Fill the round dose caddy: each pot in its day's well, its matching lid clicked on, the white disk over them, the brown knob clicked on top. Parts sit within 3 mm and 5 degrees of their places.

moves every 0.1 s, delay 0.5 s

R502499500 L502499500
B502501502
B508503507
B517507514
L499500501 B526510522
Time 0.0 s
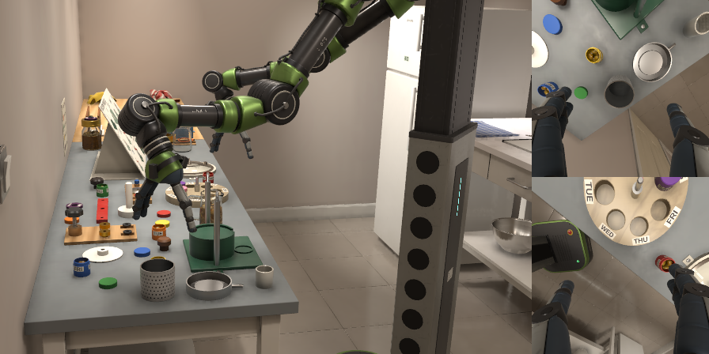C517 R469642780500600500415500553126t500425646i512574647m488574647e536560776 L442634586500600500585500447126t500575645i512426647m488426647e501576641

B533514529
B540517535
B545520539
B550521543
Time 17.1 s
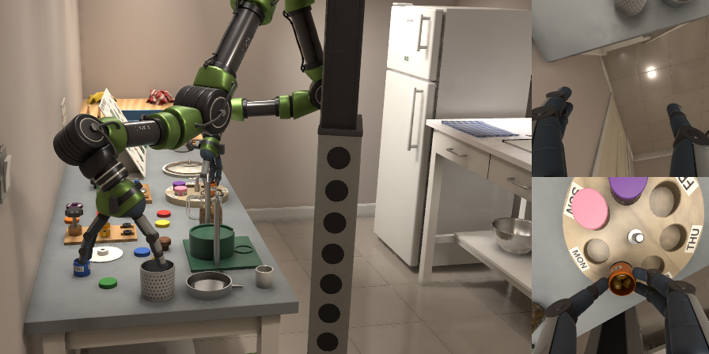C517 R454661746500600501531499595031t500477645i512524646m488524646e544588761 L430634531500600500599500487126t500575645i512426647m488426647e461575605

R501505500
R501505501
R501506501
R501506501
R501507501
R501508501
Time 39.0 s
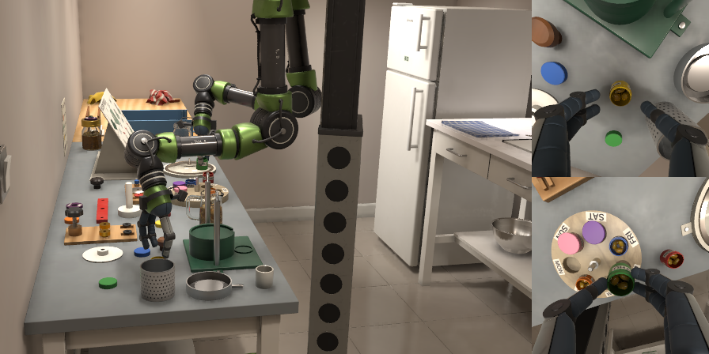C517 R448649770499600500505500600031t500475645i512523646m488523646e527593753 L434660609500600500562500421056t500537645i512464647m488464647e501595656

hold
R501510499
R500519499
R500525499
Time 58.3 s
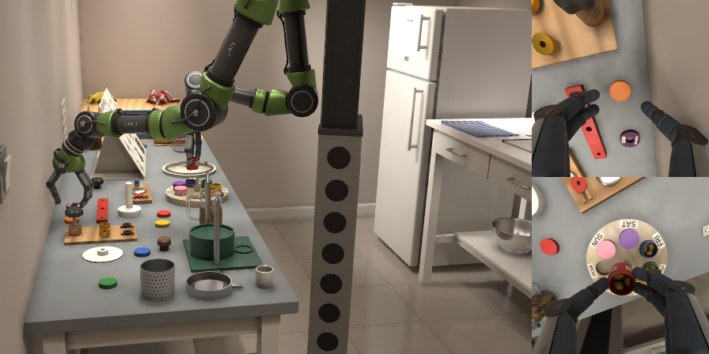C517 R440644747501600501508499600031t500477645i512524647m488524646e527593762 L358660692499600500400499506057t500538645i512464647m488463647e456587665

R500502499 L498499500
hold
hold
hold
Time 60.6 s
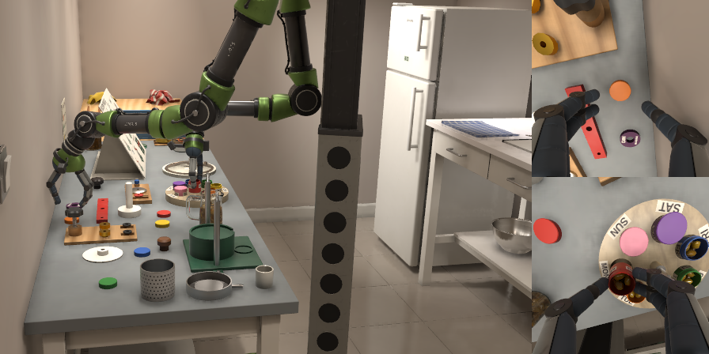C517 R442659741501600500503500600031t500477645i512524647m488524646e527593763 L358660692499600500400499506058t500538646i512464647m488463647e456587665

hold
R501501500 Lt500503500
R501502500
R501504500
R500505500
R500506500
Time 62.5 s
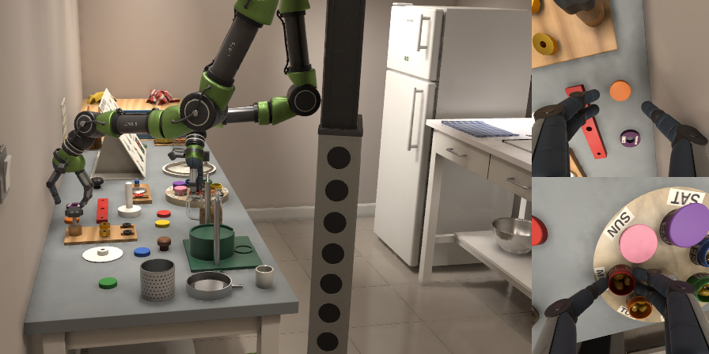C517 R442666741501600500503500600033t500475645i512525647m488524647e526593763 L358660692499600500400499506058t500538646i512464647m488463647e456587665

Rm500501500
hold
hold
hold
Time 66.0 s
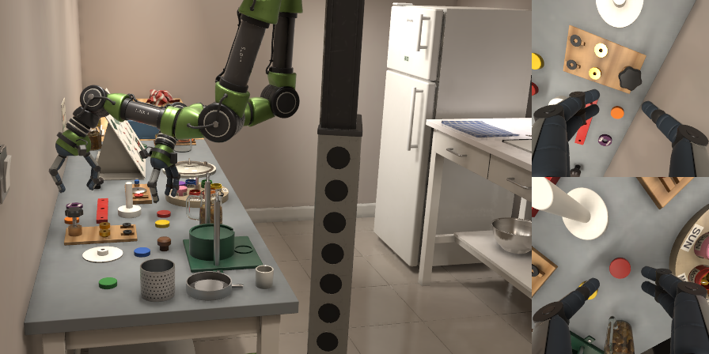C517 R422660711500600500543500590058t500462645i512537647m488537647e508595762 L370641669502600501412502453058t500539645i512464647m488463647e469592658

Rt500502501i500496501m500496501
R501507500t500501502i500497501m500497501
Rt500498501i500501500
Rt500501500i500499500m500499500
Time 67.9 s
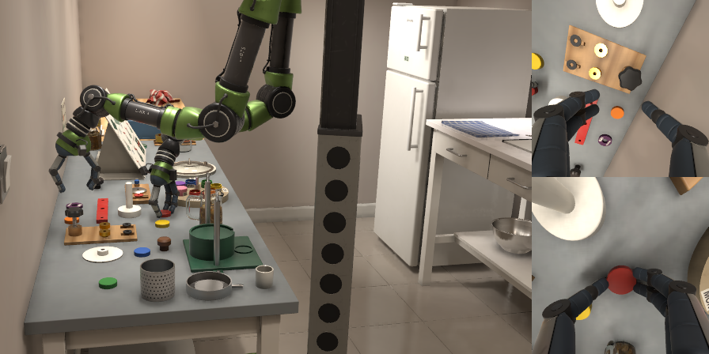C517 R422671710501600501542498591032t500475644i512525646m488524646e505595761 L369641669502600501412502453058t500539645i512464647m488463647e469592658

R538481559499481500500
R539491560500482500500
R536499555500484500500
R527509540500488500500
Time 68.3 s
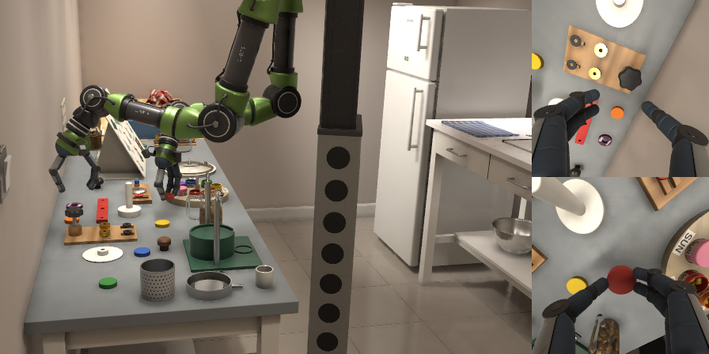C517 R426656717500600501529499596032t500475644i512525646m488524646e512595764 L370641669502600502412502453058t500539645i512464647m488463647e469592658

R517516524500492499500
R508515511
R503510504
hold
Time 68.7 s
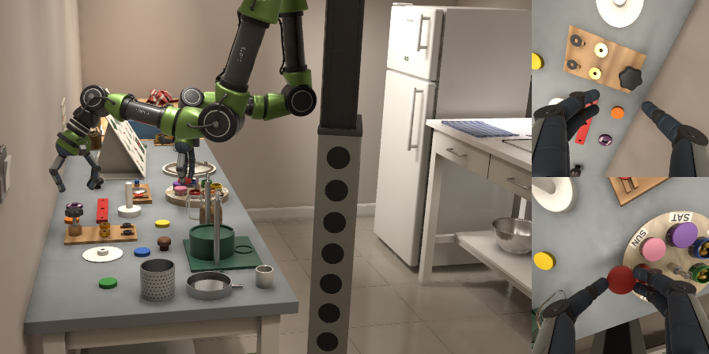C517 R438652735499600500510500599032t500475644i512525646m488524646e526593765 L370641669502600501412502453058t500539645i512464647m488463647e469592658

hold
hold
hold
R501501500
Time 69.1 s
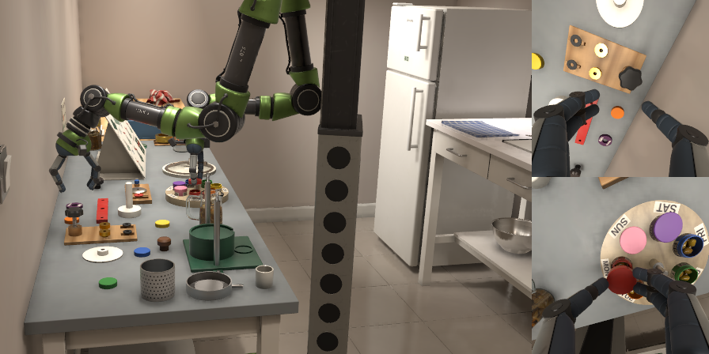C517 R442656741500600500503500600032t500475644i512525646m488524646e529593763 L370641669502600501412502453058t500539645i512464647m488463647e469592658

R501503500
R501505500
R501507500
R501507500
R501507500
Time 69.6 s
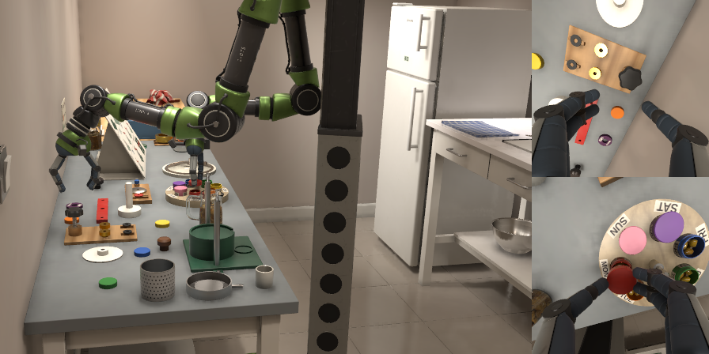C517 R442656741500600500503500600032t500475644i512525646m488524646e529593763 L370641669502600501412502453058t500539645i512464647m488463647e469592658

R501507500
R501507500
R501507500
R501507500
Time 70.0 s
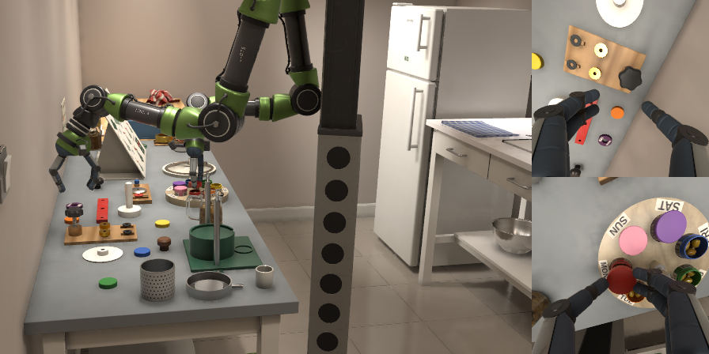C517 R442658741500600500503500600032t500475644i512525646m488524646e529593763 L370641669502600501412502453058t500539645i512464647m488463647e469592658

R501506500
R501506500
R501506500
R501506500
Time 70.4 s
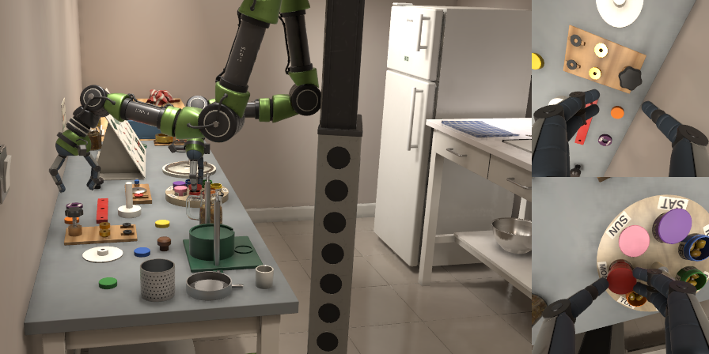C517 R442661741500600500503500600032t500475644i512525646m488524646e528593763 L370641669502600501412502453058t500539645i512464647m488463647e469592658

R501505500
hold
hold
hold
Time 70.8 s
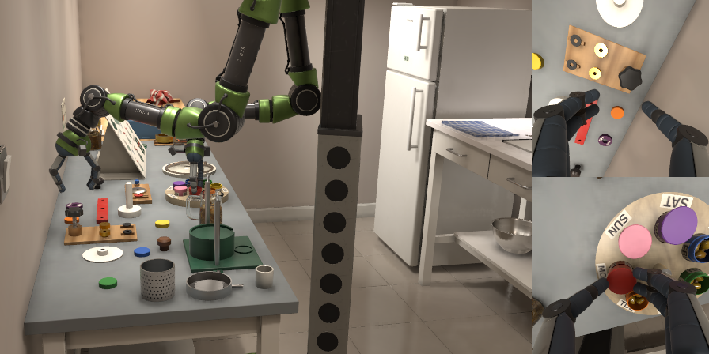C517 R442663741500600500503500600032t500475644i512525646m488524646e528593763 L370641669502600501412502453058t500539645i512464647m488463647e469592658

R501502500t500530486i500474490m500474490
R501505500t500535483i500470488m500470488
R501507500i500470487m500470487
R501508500m500469487
R501508500
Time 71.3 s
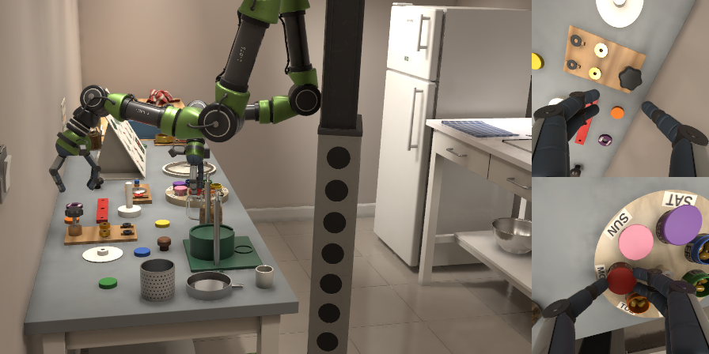C517 R442664741500600500503500600032t500476644i512525646m488524646e528593763 L370641669502600501412502453058t500539645i512464647m488463647e469592658

R501509500t500535483i500470488m500470488
hold
hold
R502508501500500500500
hold
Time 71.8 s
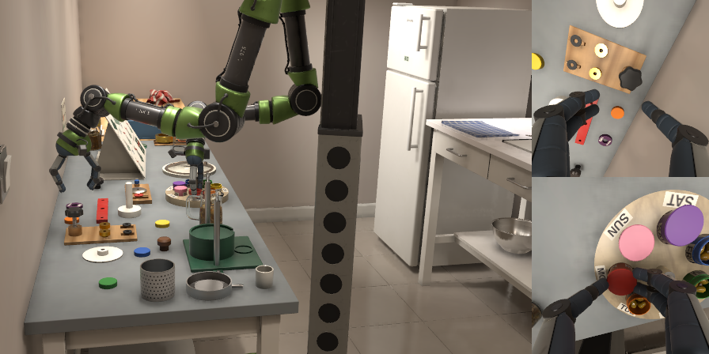C517 R442664741500600500503500600031t500476644i512524645m488524646e527593763 L370641669502600501412502453058t500539645i512464647m488463647e469592658

hold
R501503500t500529487i500476492m500476492
R501500500t500512497i500490498m500490498
R501499500t500499500i500501500m500501500
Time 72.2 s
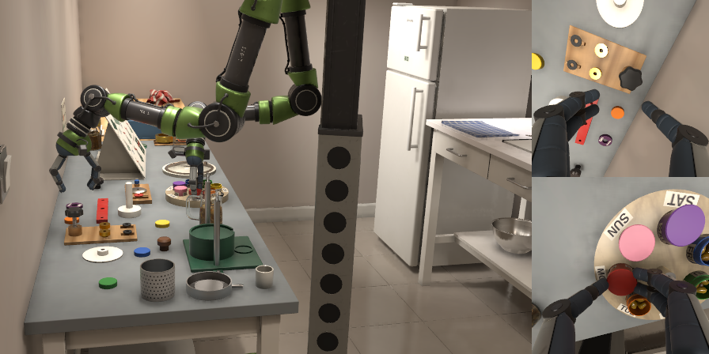C517 R442665741500600500503500600031t500476644i512524645m488524646e527593763 L370641669502600501412502453058t500539645i512464647m488463647e468591658

Rt500498500i500501500m500501500
Rt500497500i500502500m500502500
Rt500497500i500503500m500503500
R502500500t500497500i500503500m500503500
Rt500498500m500503500
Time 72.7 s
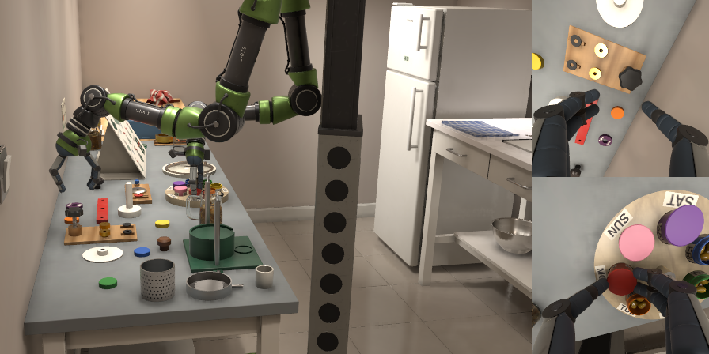C517 R442664741500600501503499600034t500475644i512525646m488525646e528593763 L370641669502600501412502453058t500539645i512464647m488463647e468592658

Rt500498500i500502500m500503500
Rt500498501i500502500
Rt500497501
Ri500502500m500501500
R501498500
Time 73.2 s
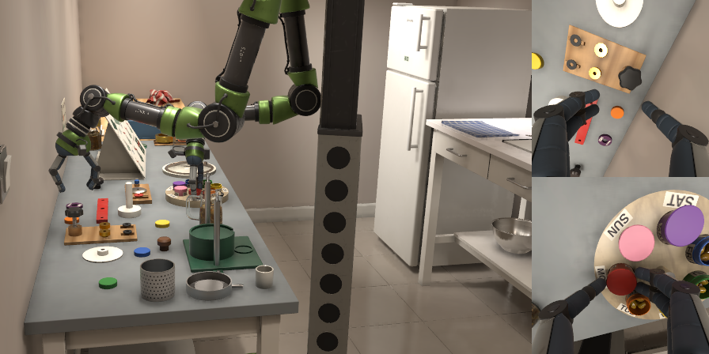C517 R442665741500600500503500600041t500471644i512529646m488529646e528593763 L370641669502600501412502453058t500539645i512464647m488463647e469592658

R501490500
R500480497t500495500i500505500m500505500
R496471484m500506500
R490468468500501500500t500495500
R484473450500502500500
R481481438
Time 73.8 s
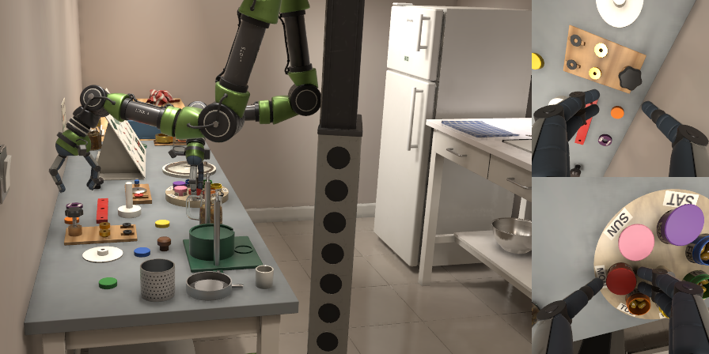C517 R442664741500600500503500600047t500467645i512532646m488531646e528593763 L370641669502600501412502453058t500539645i512464647m488463647e469592658

R479489431499502500500
R479494429499502500500i500501501
R478498428499503501500
R479502428499503501500
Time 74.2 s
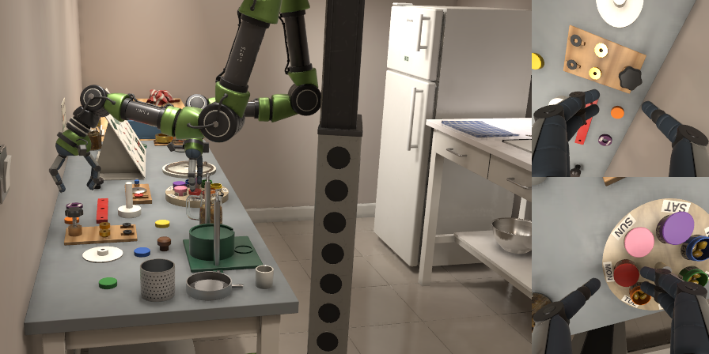C517 R440656736500600501504499600057t500463645i512536646m488536646e525593765 L370641669502600501412502453058t500539645i512464647m488463647e469592658

R480507432
R482512439499502500500
R487517455
R492519471
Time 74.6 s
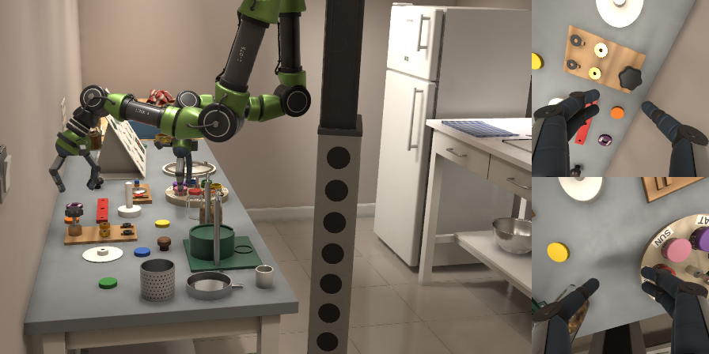C517 R434653718500600501506499600058t500462645i512536646m488537646e516595765 L369641669502600501412502453058t500539645i512464647m488463647e469592658

R497515486
hold
hold
hold
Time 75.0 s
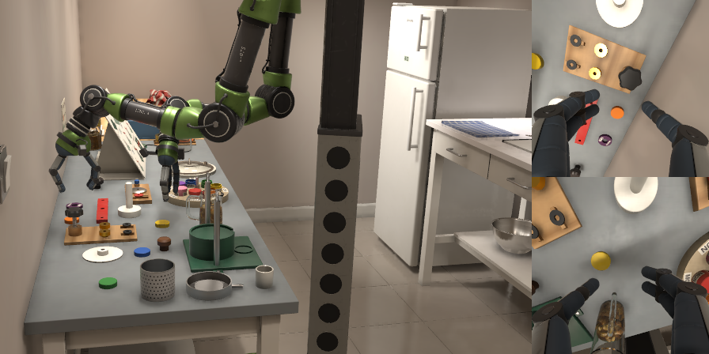C517 R426655695500600501509499600058t500462645i512537647m488537646e499595757 L370641669502600501412502453058t500539645i512464647m488463647e469592658

R501500500
hold
R501502500t500504501i500496500m500496501
R501514499501501500500t500506500i500495499m500496500
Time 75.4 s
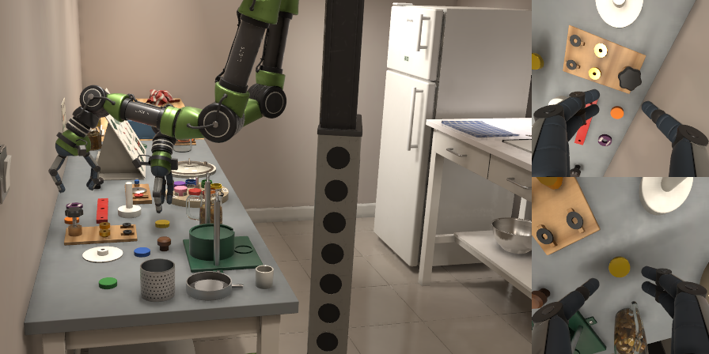C517 R424660689500600500509500600058t500462645i512537647m488537646e497594755 L370641669502600502412502453058t500539645i512464647m488463647e469592658

R501527499t500503500i500497499m500497500
R501535499t500507499i500494499m500494499
R501535499501500500500t500504500i500496500m500496500
R501526500t500505500i500496500m500496500
Rt500504501i500496501m500496501
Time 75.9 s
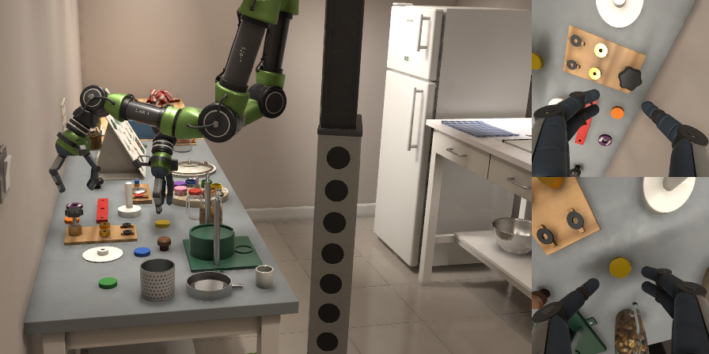C517 R424660689500600500509500600057t500462645i512537647m488537646e497594755 L370641669502600502412502453058t500539645i512464647m488463647e469592658

R501506500t500504500i500496500m500496500
Rt500504500i500496500m500495500
Rt500505500i500495500m500495500
Rt500500501m500495500
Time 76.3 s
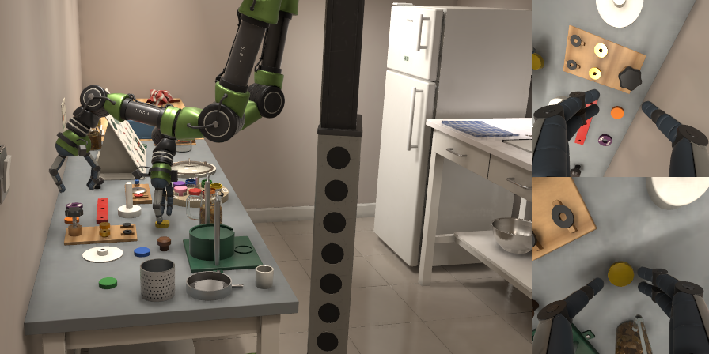C517 R424670689500600501510499600044t500470645i512530646m488530646e494594753 L370641669502600501412502453058t500539645i512464647m488463647e469592658

Rt500508498i500494499m500494499
Rt500517494i500488496m500488496
Rt500525490i500482494m500482494
hold
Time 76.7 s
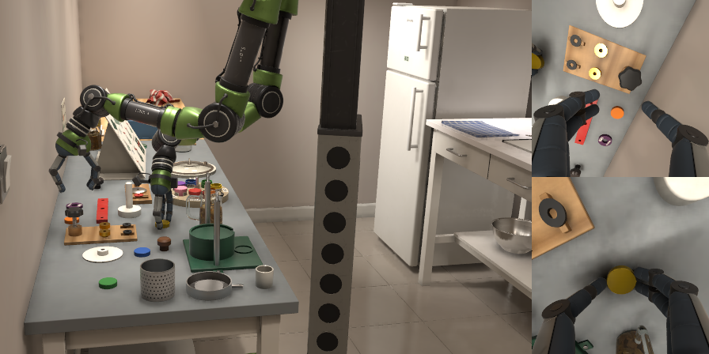C517 R424672688500600501510499600037t500473645i512526646m488526647e494594753 L370641669502600502412502453058t500539645i512464647m488463647e469592658

Rt500524491i500481494m500481494
hold
R502500502
R502490502500502500500
R503478504500505500500
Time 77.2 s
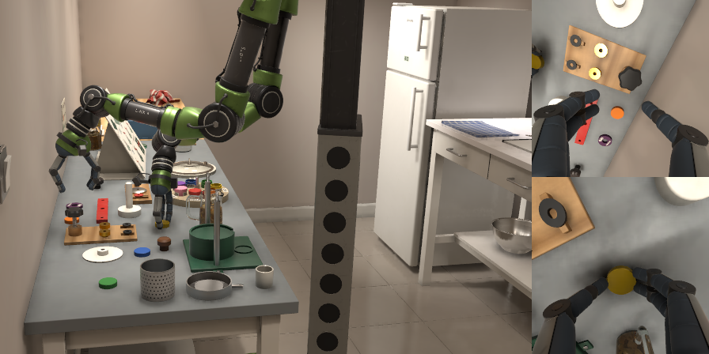C517 R424672688500600501510499600033t500475645i512525646m488525646e494594753 L370641669502600502412502453058t500539645i512464647m488463647e469592658

R506461512500512501500
R511450523500518501500
R518450539500524500500
R524456553500527500500
R528466564500528500500
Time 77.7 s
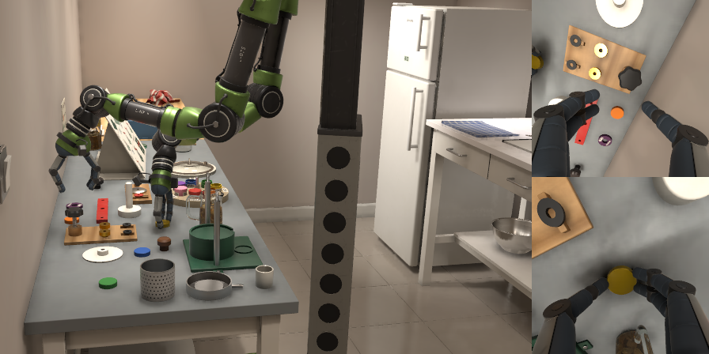C517 R424670689500600501511499599032t500476644i512525646m488525646e495594753 L369641669502600502412502453058t500539645i512464647m488463647e469592658

R531475570500529500500
R532483574500529500500
R533489575500529500500
R533493575501529500500
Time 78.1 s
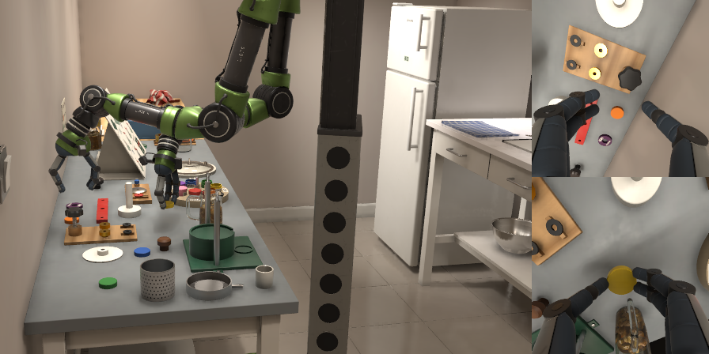C517 R428656698500600501532499595032t500476644i512525646m488525646e506595761 L370641669502600502412502453058t500539645i512464647m488463647e469592658

R534496574501529500500
R534499575501529500500
R534502574501529500500
R532507570501528501500
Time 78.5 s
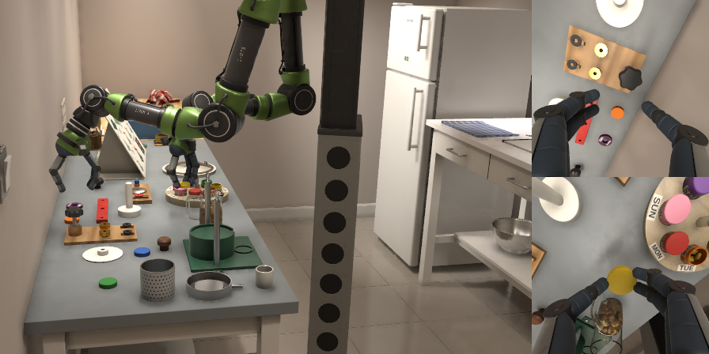C517 R437650717500600500556500583032t500476644i512525646m488525646e521594769 L370641669502600502412502453058t500539645i512464647m488463647e469592658

R529513563501526501500
R522520547501520501500
R513523529501513500500
R507519514501507500500
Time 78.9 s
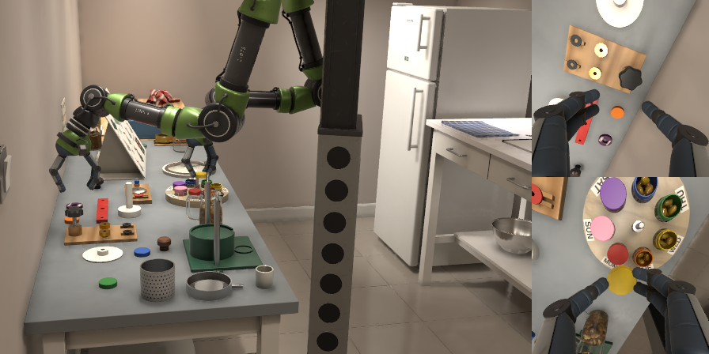C517 R449649743501600500581500558032t500476644i512525646m488525646e547586770 L370641669502600501412502453058t500539645i512464647m488463647e469592658

R503512506
hold
hold
hold
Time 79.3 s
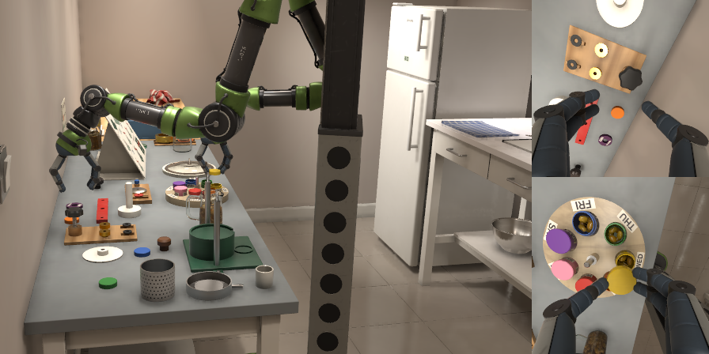C517 R457654759500600500593500537032t500476644i512525646m488525646e557581757 L370641669502600501412502453058t500539645i512464647m488463647e468592658

hold
hold
R500502498
R500504498
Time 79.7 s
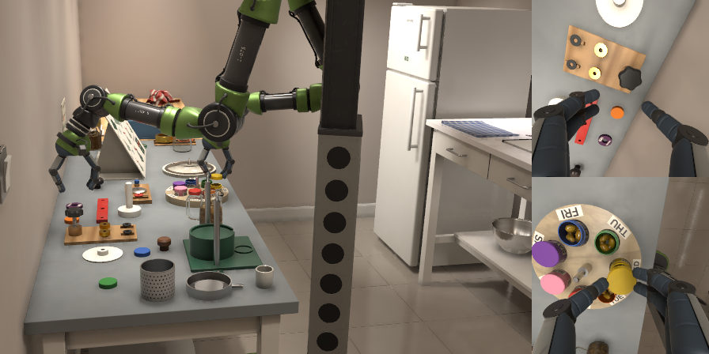C517 R457657760500600500594500535032t500476644i512525646m488525646e557581756 L369641669502600501412502453058t500539645i512464647m488463647e468592658

R500506498
R500506498
R501507499
R501507499
R501507500
R501507500
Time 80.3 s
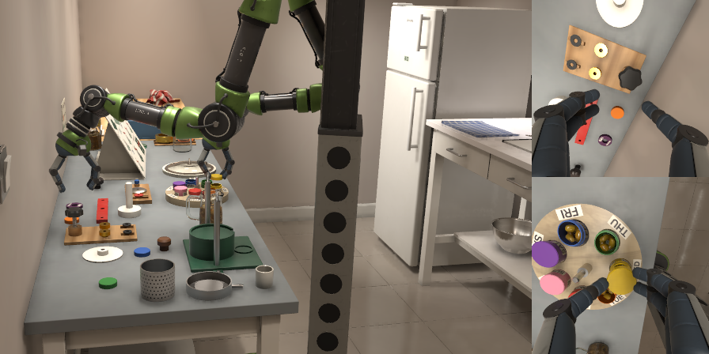C517 R457657760500600501594500535032t500476644i512525646m488525646e557581757 L370641669502600501412502453058t500539645i512464647m488463647e468592658

R501507500
R501506500
R501506500
R501507500
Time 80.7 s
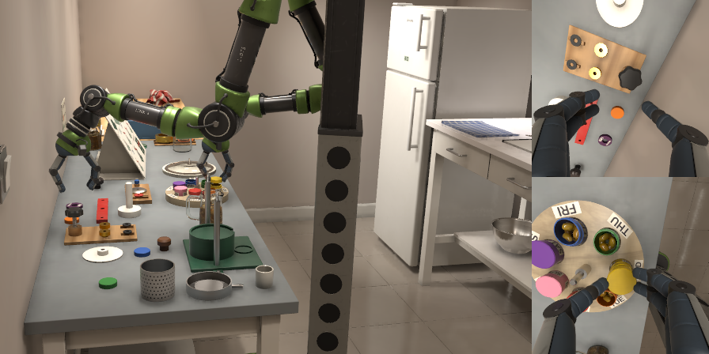C517 R457660760500600501594500535032t500476644i512525646m488525646e556581758 L370641669502600501412502453058t500539645i512464647m488463647e468592658

R501506500
R501505500
Rt500522492i500481493m500480493
hold
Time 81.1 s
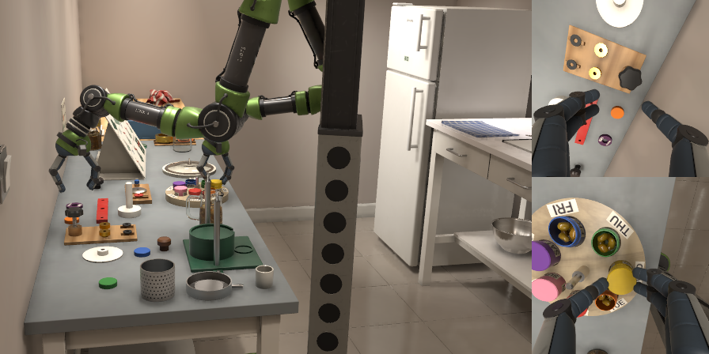C517 R457662760500600500594500535032t500476644i512525646m488525646e556582758 L370641669502600501412502453058t500539645i512464647m488463647e468592658

hold
R501501500t500529488i500476491m500475491
R501504500t500536482i500470487m500470487
R501506500
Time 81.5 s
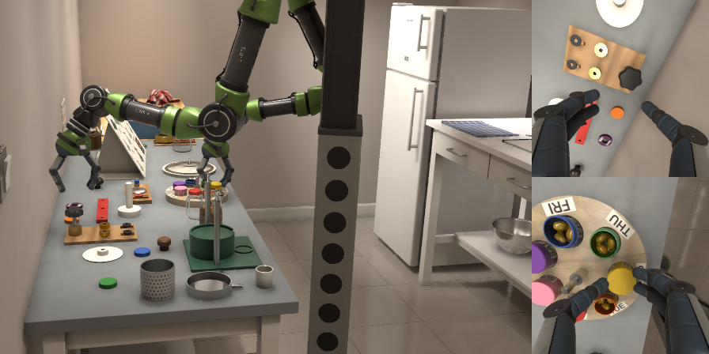C517 R457664760500600501594500535032t500476644i512525646m488525646e555582758 L370641669502600501412502453058t500539645i512464647m488463647e468592658

R501508500
R501508500m500470487
R502509500
hold
Rt500536481i500471488m500470488
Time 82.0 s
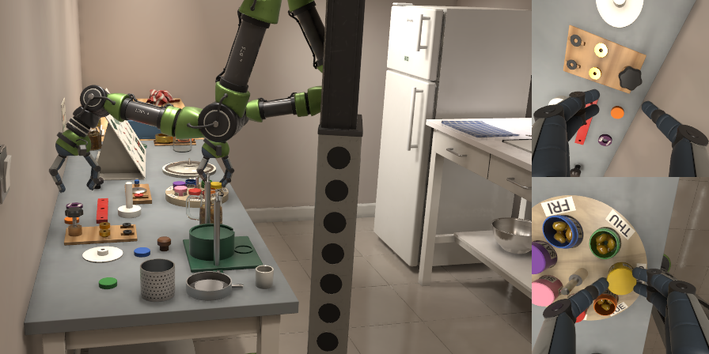C517 R457664760500600501594500535032t500476644i512524646m488524646e555582758 L370641669502600501412502453058t500539645i512464647m488463647e468592658

hold
R502508500
hold
hold
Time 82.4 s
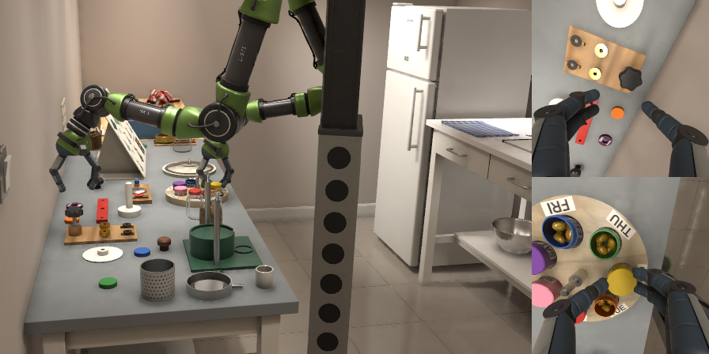C517 R457665760500600501594500535031t500476644i512524646m488524646e555582758 L370641669501600502412502453058t500539645i512464647m488463647e468591658

R502508500
R502510500
R502511500
R502512500
hold
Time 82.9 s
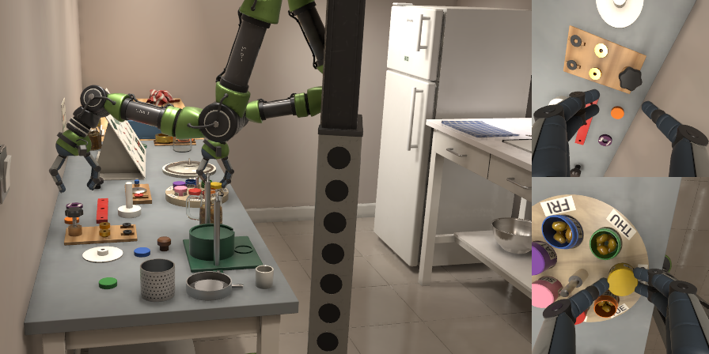C517 R457665760500600501594500535031t500477643i512525646m488525646e555582758 L370641669502600502412502453058t500539645i512464647m488463647e468592658

hold
R502512500
hold
hold
R503505500t500532484i500471490m500471489
